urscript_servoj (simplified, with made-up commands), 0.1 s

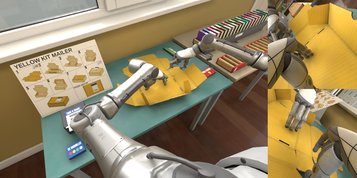R joints 41 37 -34 79 88 -57 -56, 717 -166 37, 17 23 -96, 24 93 27, 33, tips 14 14 124, 17 79 124, 7 47 80, -11 44 72. L joints 48 32 -58 93 69 -53 -32, 638 9 15, 15 -3 -99, -6 100 -4, 104, tips 9 11 133, 24 -108 136, 6 -111 136, -11 -113 131. Torso joints 647. Base. Camera 120 288 649, 64 -17 -75, -33 -94 -7
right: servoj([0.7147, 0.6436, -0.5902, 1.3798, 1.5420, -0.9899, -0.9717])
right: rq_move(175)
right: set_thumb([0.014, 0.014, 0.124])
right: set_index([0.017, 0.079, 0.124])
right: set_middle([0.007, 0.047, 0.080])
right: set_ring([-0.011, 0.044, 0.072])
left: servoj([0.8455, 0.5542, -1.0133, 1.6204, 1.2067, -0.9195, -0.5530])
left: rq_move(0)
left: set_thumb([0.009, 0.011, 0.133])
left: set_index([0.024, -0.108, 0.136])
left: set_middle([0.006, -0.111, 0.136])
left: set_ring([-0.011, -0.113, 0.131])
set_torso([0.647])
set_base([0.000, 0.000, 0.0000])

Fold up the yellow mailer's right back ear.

right: servoj([0.7428, 0.6489, -0.6201, 1.4055, 1.5319, -0.9825, -0.9111])
right: rq_move(215)
right: set_thumb([0.017, 0.032, 0.121])
right: set_index([0.016, 0.079, 0.124])
right: set_middle([0.006, 0.046, 0.080])
left: servoj([0.8392, 0.5418, -1.0242, 1.5853, 1.2149, -0.9158, -0.5698])
left: rq_move(35)
left: set_thumb([0.011, -0.002, 0.137])
left: set_index([0.024, -0.100, 0.138])
left: set_middle([0.006, -0.112, 0.137])
set_torso([0.645])
set_base([0.000, 0.000, 0.0003])
